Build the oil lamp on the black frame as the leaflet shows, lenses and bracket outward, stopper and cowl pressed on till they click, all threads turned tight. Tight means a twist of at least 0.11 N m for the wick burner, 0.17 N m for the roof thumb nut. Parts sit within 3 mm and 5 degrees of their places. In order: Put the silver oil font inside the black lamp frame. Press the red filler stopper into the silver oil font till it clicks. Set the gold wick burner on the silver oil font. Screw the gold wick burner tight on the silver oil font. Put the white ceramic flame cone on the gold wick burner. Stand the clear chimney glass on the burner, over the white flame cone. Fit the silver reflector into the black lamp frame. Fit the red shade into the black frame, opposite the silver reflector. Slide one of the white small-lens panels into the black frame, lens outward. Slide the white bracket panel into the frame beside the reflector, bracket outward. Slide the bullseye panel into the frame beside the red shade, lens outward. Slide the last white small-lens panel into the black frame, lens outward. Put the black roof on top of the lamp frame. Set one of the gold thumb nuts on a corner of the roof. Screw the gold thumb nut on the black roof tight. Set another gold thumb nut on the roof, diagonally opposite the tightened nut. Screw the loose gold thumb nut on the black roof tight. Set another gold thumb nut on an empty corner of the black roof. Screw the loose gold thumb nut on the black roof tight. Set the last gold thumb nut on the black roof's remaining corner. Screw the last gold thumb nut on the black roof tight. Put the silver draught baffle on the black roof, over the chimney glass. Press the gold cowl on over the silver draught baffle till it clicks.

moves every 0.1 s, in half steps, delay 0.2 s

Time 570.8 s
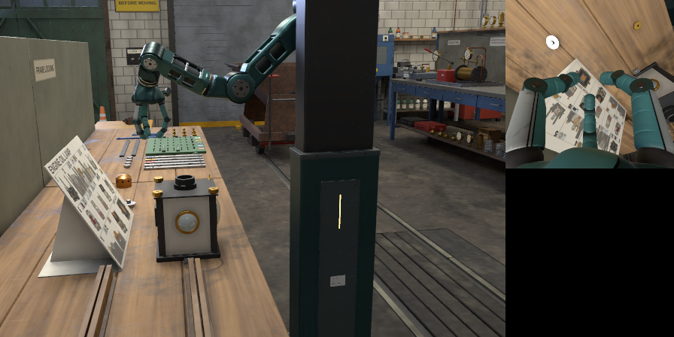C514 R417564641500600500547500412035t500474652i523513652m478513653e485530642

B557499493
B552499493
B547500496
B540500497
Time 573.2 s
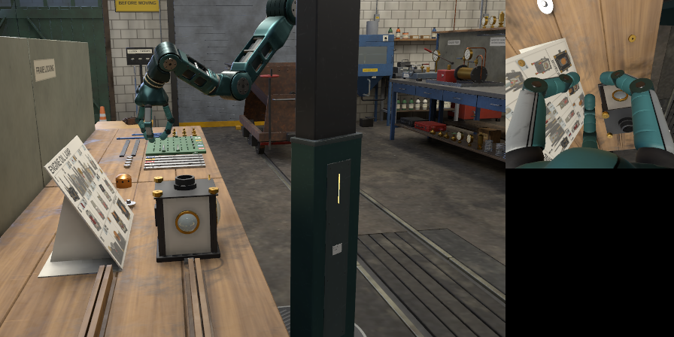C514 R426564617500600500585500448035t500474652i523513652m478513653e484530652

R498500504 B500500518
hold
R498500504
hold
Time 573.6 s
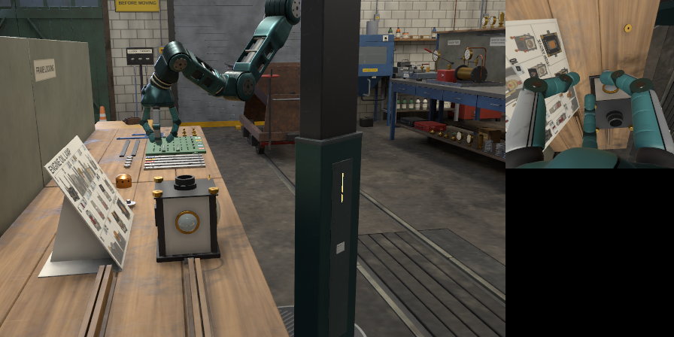C514 R430564610500600500589500454035t500474652i523513652m478513653e486530649

hold
hold
R522530510500506500500
R543560521500514500500
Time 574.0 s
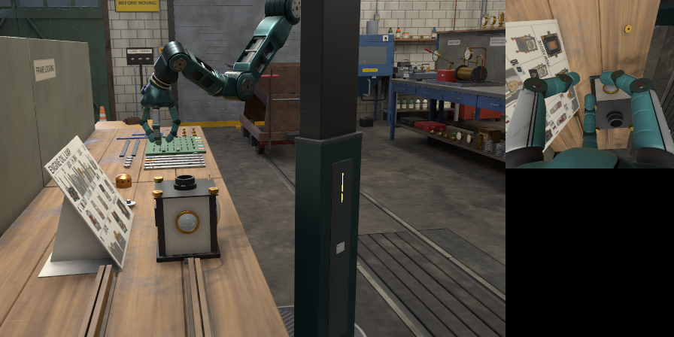C514 R430565610500600500588500453035t500474652i523513652m478513653e485530649

R557580530500520500500
R562586532500522500500
R568594535500522500500
R566594534500520500500
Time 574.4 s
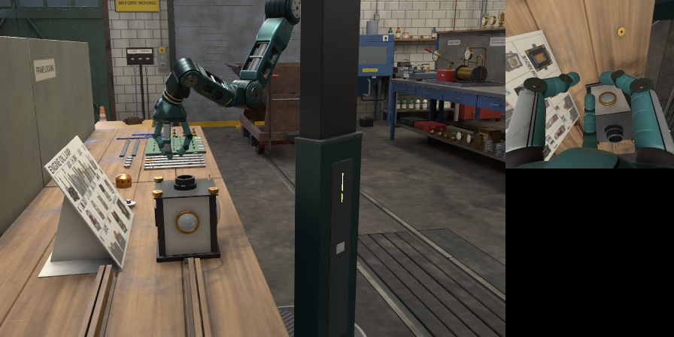C514 R443583617500600500580500440035t500474652i523513652m478513653e495540656

R566594534501520498500
R562590532501520498500
R557582530500518500500
R546566525500514500500
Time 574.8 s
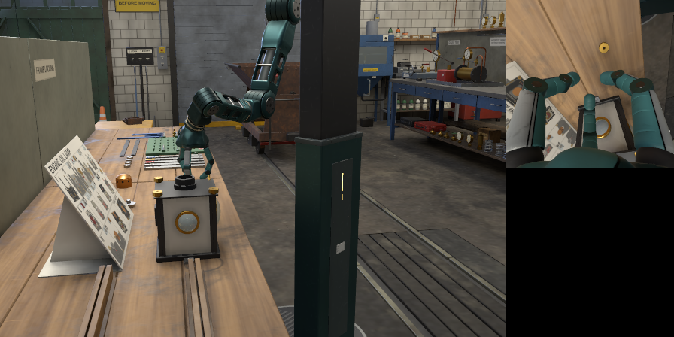C514 R455601624500600500571500430035t500474652i523513652m478513653e505548666

R527536514
R509510504
hold
hold
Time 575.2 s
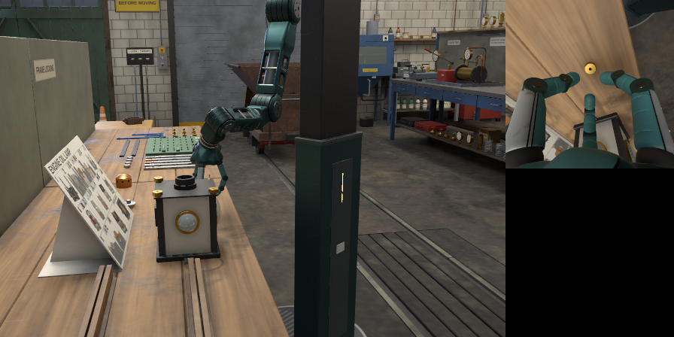C514 R462610627500600500567500426035t500474652i523513652m478513653e509550670

R498500499
hold
R500516500500502500500
R500544500
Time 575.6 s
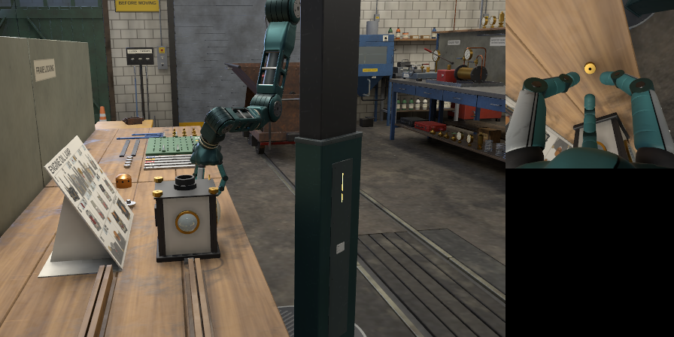C514 R462610627500600500567500426035t500474652i523513652m478513653e509550670

R500560500
R500560500
R500550500
R502532501
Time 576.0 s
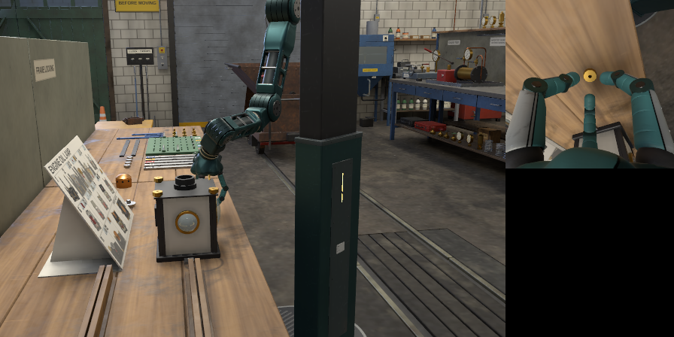C514 R462621627500600501566500425035t500474652i523513652m478513653e508549668

R502516501
R500506500
hold
hold
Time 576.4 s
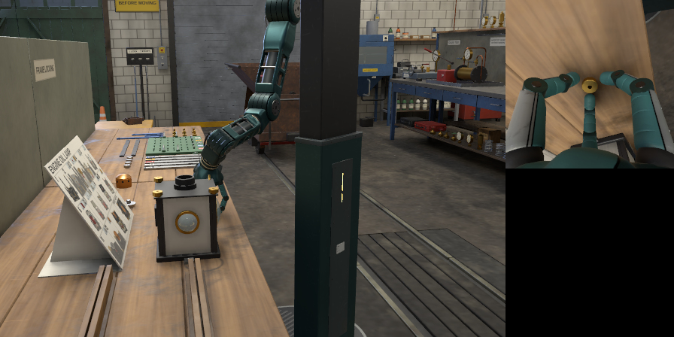C514 R462626627500600500566500425035t500474652i523513652m478513652e507549667

hold
Rt500502500i498499500m502499500
Rt500504500i496498500m504498500
hold
Rt500504500i496498500m504498500
Rt500504500i496498500m504498500
Ri496498500m504498500
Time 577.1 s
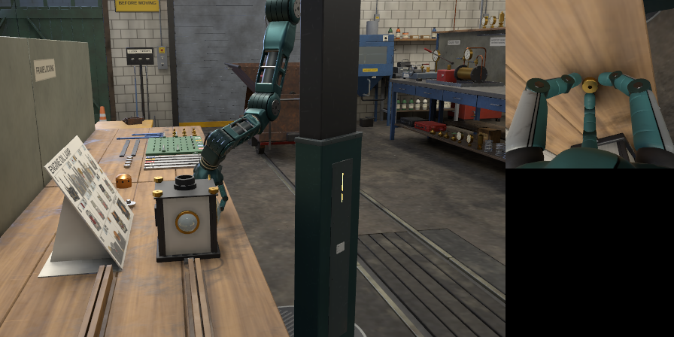C514 R462626627500600500566500425027t500478652i519511652m481511652e507549667

Rt500504500i496498500m504497500
Rt500501499i497498498m503498498
Rt500507496i489494494m511494494
Rt500513493i482490489m518490489
Rt500515493i481489489m519489488
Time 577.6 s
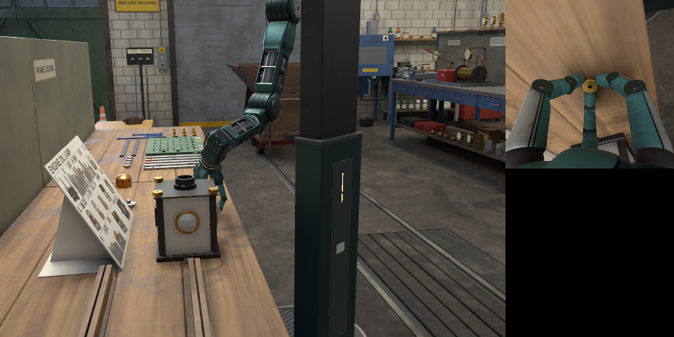C514 R462626627500600500566500425021t500481652i516510652m484509653e507549667

hold
hold
hold
hold
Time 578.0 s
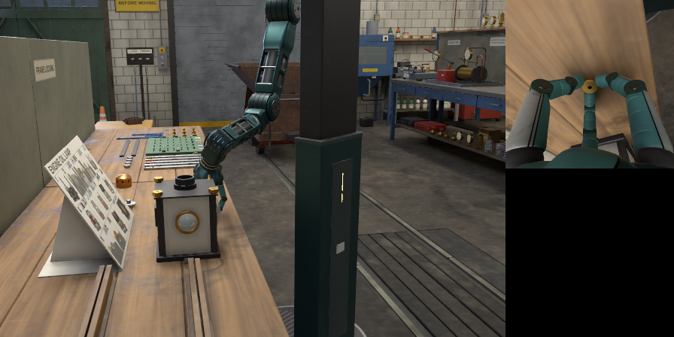C514 R462626627500600500566500425018t500482651i515509651m485509651e507549667

hold
R498500499
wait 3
R503464484500482500500
R505428465500460500500
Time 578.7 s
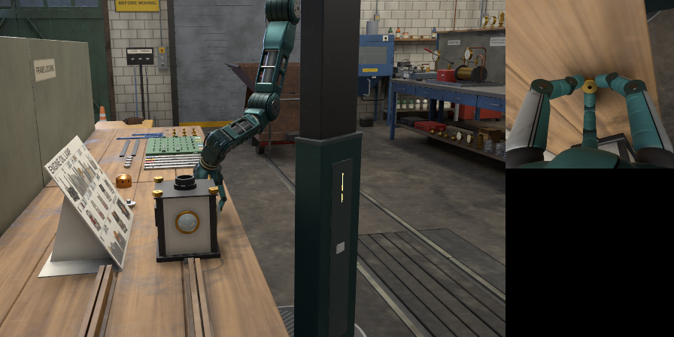C514 R462626627500600500566500425018t500482651i515509651m485509651e507549667

R507412444500438500500
R509410430500420500500
R509406421500410500500
R508406418500410500500
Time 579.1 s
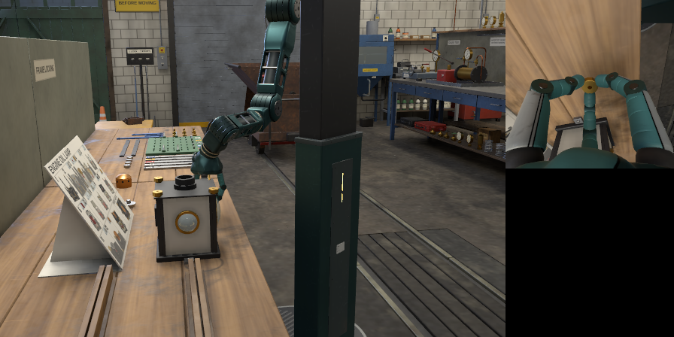C514 R463611618500600500588500453018t500482651i515509651m485509651e510549667

R508406418498410499500
R508406418498410499500
R508406418500410500500
R509412421500414500500
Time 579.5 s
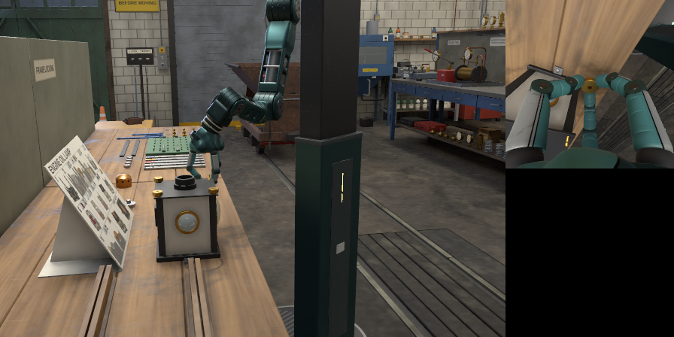C514 R465590600500600500598500520018t500482651i515509651m485509651e509546661

R508440433500430500500
R504472451498448499500
R502492475498470499500
R501498494
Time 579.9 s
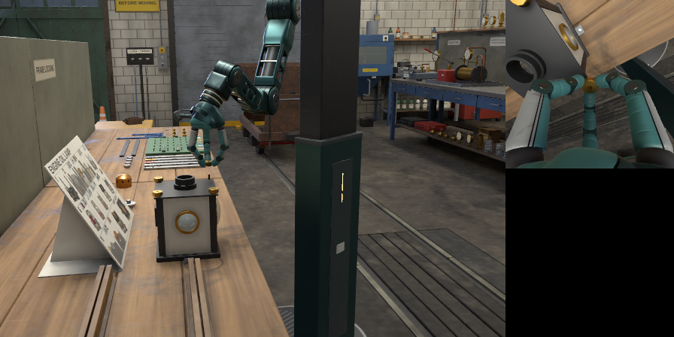C514 R467575584500600500571500571018t500482651i515509651m485509651e505541652

hold
hold
hold
hold
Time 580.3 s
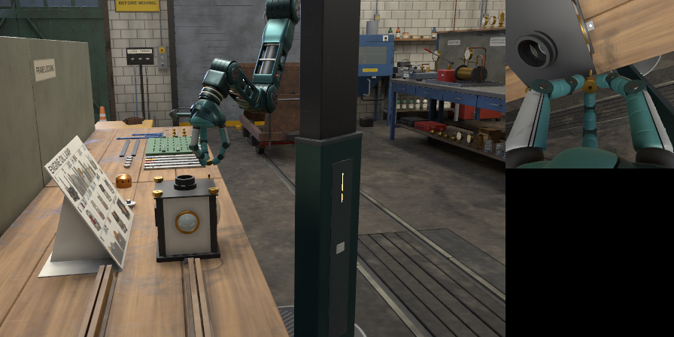C514 R468574582500600500564500576018t500482651i515509651m485509651e504540651

hold
R499502502
hold
hold
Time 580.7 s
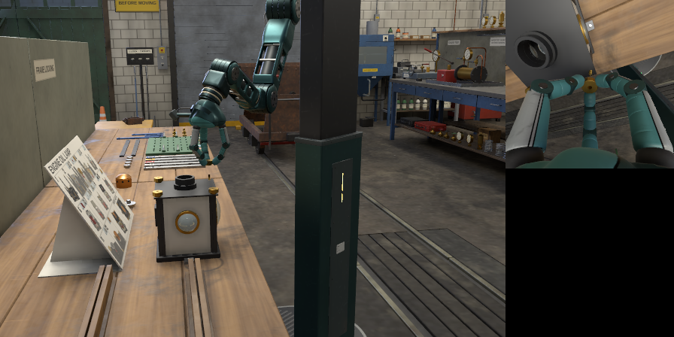C514 R467574582500600500565500576018t500482651i515509651m485509651e504540652

hold
R502510501
R502522501
R502526501
R502524501i482488489m518489489
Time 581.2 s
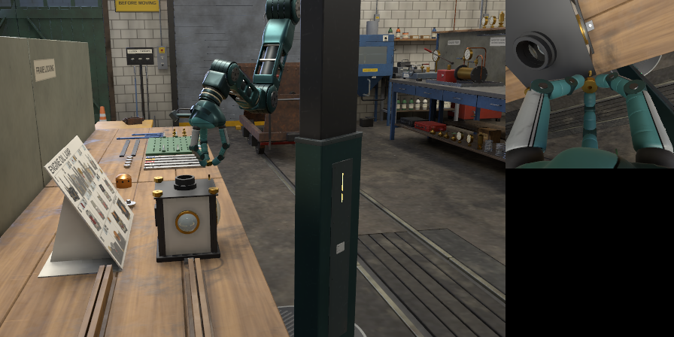C514 R468576582500600500565500576018t500482651i515509651m485509651e505541652

R502520501
R499518502i482488489
R500510500i482488489
Ri482488489
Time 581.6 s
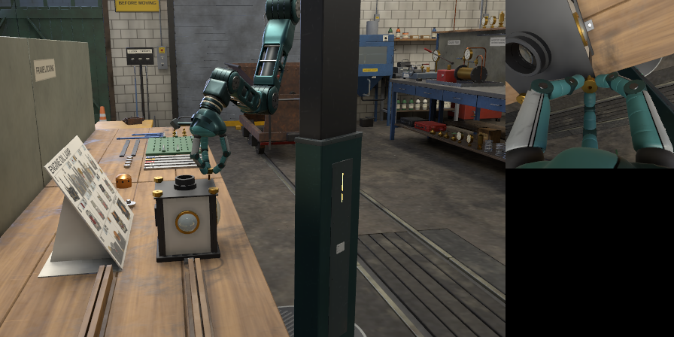C514 R468581582500600500565500576018t500482651i515509651m485509651e505542654

R500500500i482488489m517489490
Ri482488489m517489490
Ri482488489m518489489
R500502500502504501500i482488489m518489489
R500506500502510501500i482488489m517489490
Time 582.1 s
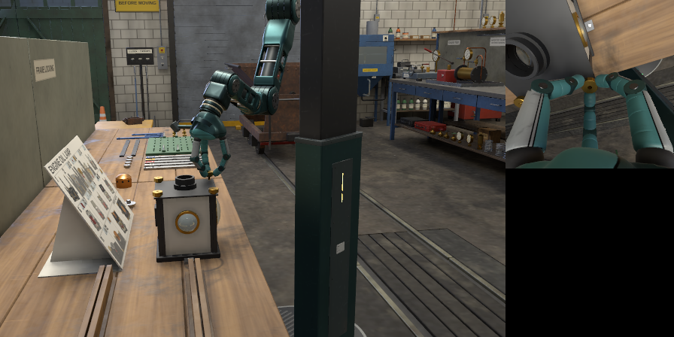C514 R468582582500600500565500576018t500482651i515509651m485509651e506542654

R502508501500524500500i482488489m517489490
R502506501500544500500i482488489m517489490
R502502501501572498500i483488489m517489490
R502500501500596500500i483488490m517489490
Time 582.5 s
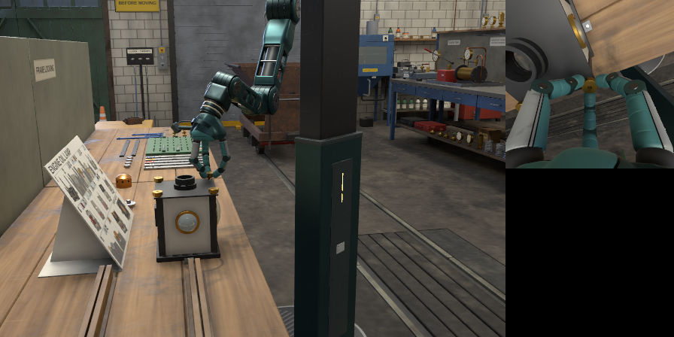C514 R468584582500600500578500562018t500482651i515509651m485509651e506541652

R502500501502606501500i483488490m517489490
R502500501502608501500i483488490m517488490
R500500500502608501500i483488490m517488490
R500500500500608500500i483488490m517488490
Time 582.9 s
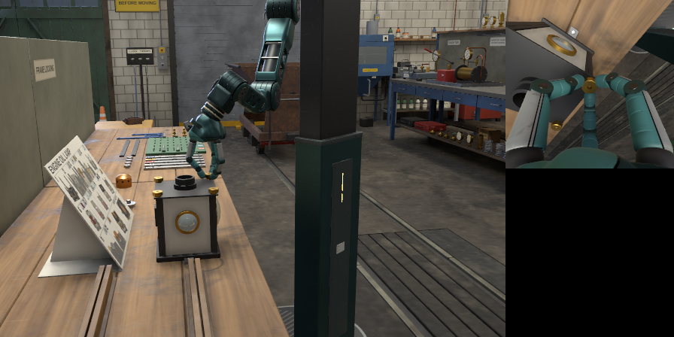C514 R468584582500600500600500501018t500482651i515509651m485509652e506534642

R500500500500608500500i483488490m517488490
R500500500503600499500i483488490m517488490
R499500502503562499500i483488489m517488489
R499498502500522500500i483488490m517488490
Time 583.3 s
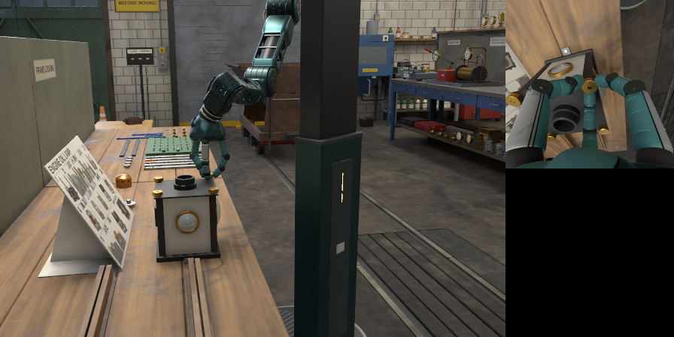C514 R468584582500600500570500428018t500482651i515509651m485509652e501520630

R501498503500504500500t500514493i483488489m517488489
Ri483488489m517488489
R500500500i483488489m518488489
Ri483488489m518488489
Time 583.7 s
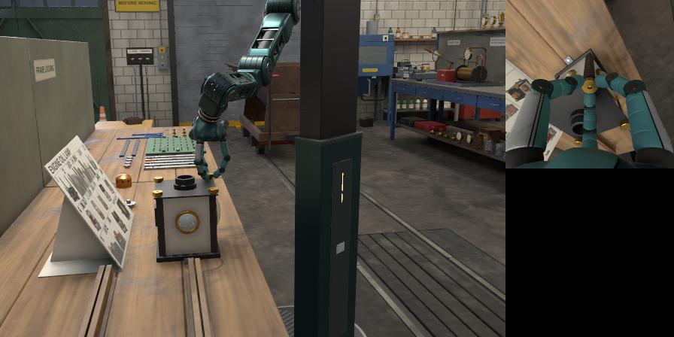C514 R468583582500600500555500416018t500482651i515509652m485509652e500517629

Ri483488489m517488489
Rt500511495i487491493m513491493
R500500500500496500500t500504499i495497498m505497498
R500500500500492500500t500499500i501500500m499500500
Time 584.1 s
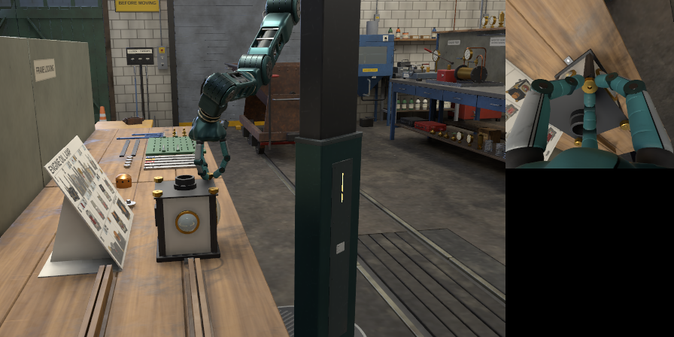C514 R467584582500600500555500417018t500482651i515509652m485509652e500517628

R500500500500486500500t500499500
R500500500500478500500t500498500i501501500m499501500
R500500500500450500500t500498500i502501500m498501500
R500498500498420499500t500498499
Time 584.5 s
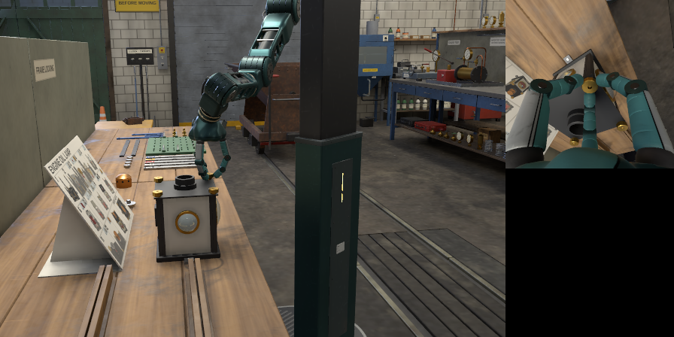C514 R467583582500600501564500423023t500480652i517510652m483510652e501519630

R499498502498408499500i501501499
R499498502499406502500t500500499
R499498502499406502500t500500501i501501500m498501500
R502500501500406500500t500499501
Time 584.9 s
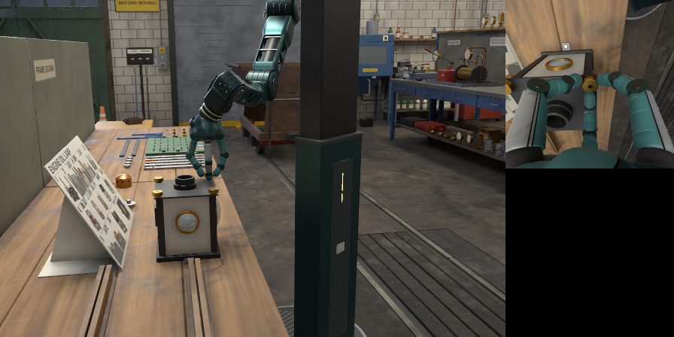C514 R467583582500600500599500487026t500478651i519511651m482511652e505532640

R499502502500406500500
R499500502500406500500
R499500502498406499500t500499500
R499500502498412499500i501501500
